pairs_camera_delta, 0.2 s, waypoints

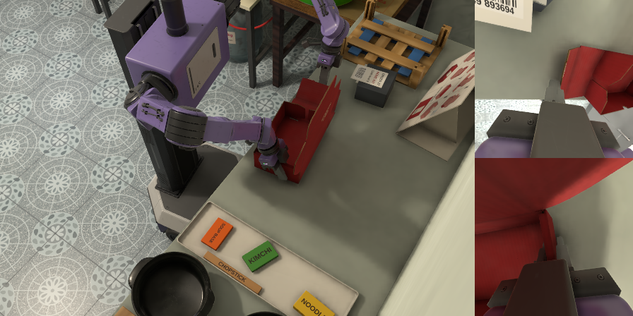R 152 51 1599, 40 65 65, -46 75 -47, 14. L 309 -273 1761, -9 78 62, -46 52 -72, 0. Base. Camera 1387, -6 -55 -83

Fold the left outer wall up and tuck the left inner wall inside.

R: position x=+3 y=+7 z=+7 rotation rx=+0.1 ry=+0.4 rz=-0.2 grip=-3 | L: position x=-14 y=-3 z=-47 rotation rx=-1.0 ry=+1.3 rz=-1.4 grip=+20 | base forward=+0 left=+0 turn_left=+0.0
